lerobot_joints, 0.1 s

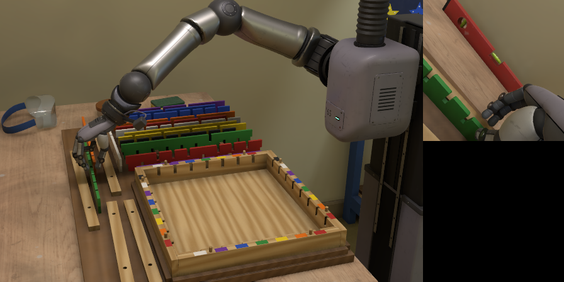R joints 118 15 35 71 -83 -31 59, 677 -86 72, 7 0 -100, 100 0 7, 12, tips 13 27 105, 20 52 105, 5 52 106, -8 34 56. Torso joints 761. Base. Camera 751 1098 636, -26 -88 -40, -96 29 0
{"j1.pos": 117.7, "j2.pos": 14.6, "j3.pos": 35.0, "j4.pos": 70.6, "j5.pos": -83.3, "j6.pos": -31.2, "j7.pos": 59.1, "grip.pos": 15, "thumb_x.pos": 12.7, "thumb_y.pos": 27.0, "thumb_z.pos": 104.7, "index_x.pos": 19.7, "index_y.pos": 51.9, "index_z.pos": 105.2, "middle_x.pos": 5.2, "middle_y.pos": 51.9, "middle_z.pos": 105.5, "ring_x.pos": -8.0, "ring_y.pos": 34.0, "ring_z.pos": 55.9, "t1.pos": 760.5, "forward.pos": 0.0, "left.pos": 0.0, "turn_left.pos": 0.0}

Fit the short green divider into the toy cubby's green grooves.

{"j1.pos": 116.5, "j2.pos": 13.7, "j3.pos": 33.5, "j4.pos": 70.5, "j5.pos": -84.9, "j6.pos": -29.3, "j7.pos": 61.7, "grip.pos": 15, "thumb_x.pos": 12.7, "thumb_y.pos": 27.0, "thumb_z.pos": 104.8, "index_x.pos": 19.8, "index_y.pos": 51.5, "index_z.pos": 105.4, "middle_x.pos": 5.2, "middle_y.pos": 52.1, "middle_z.pos": 105.6, "ring_x.pos": -8.0, "ring_y.pos": 34.0, "ring_z.pos": 56.0, "t1.pos": 760.6, "forward.pos": -0.2, "left.pos": -0.1, "turn_left.pos": 0.0}
